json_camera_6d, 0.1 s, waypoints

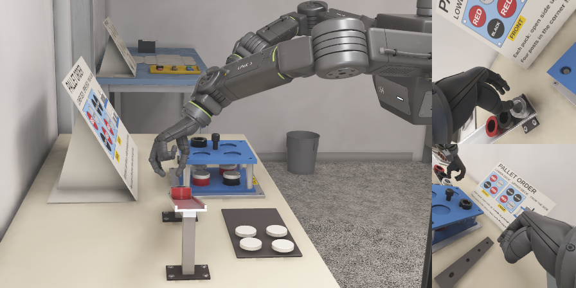R -3 -106 1620, -16 99 1, -88 -14 -45, 0, tips 17 37 67, 15 40 104, 5 37 62, -8 34 55, -19 33 51. L -95 58 1259, 0 100 -2, 99 0 11, 20, tips 12 -23 104, 20 -55 105, 5 -56 105, -8 -34 55, -18 -33 50. Camera 476, 3 -96 -26
{"right": {"position": [-0.003, -0.106, 1.620], "rotation": [0.440, 0.078, -0.895, -0.884, -0.137, -0.447], "gripper": 0.000, "thumb": [0.017, 0.037, 0.067], "index": [0.015, 0.040, 0.104], "middle": [0.005, 0.037, 0.062], "ring": [-0.008, 0.034, 0.055], "little": [-0.019, 0.033, 0.051]}, "left": {"position": [-0.095, 0.058, 1.259], "rotation": [-0.113, 0.024, 0.993, 0.994, 0.002, 0.113], "gripper": 0.020, "thumb": [0.012, -0.023, 0.104], "index": [0.020, -0.055, 0.105], "middle": [0.005, -0.056, 0.105], "ring": [-0.008, -0.034, 0.055], "little": [-0.018, -0.033, 0.050]}}

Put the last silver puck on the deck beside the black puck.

{"right": {"position": [-0.004, -0.105, 1.620], "rotation": [0.435, 0.082, -0.897, -0.887, -0.136, -0.442], "gripper": 0.000, "thumb": [0.018, 0.037, 0.067], "index": [0.015, 0.040, 0.105], "middle": [0.005, 0.037, 0.062], "ring": [-0.008, 0.034, 0.055], "little": [-0.019, 0.033, 0.050]}, "left": {"position": [-0.094, 0.072, 1.258], "rotation": [-0.113, 0.024, 0.993, 0.994, 0.003, 0.113], "gripper": 0.020, "thumb": [0.012, -0.024, 0.104], "index": [0.020, -0.055, 0.105], "middle": [0.005, -0.055, 0.105], "ring": [-0.009, -0.035, 0.055], "little": [-0.018, -0.033, 0.049]}}
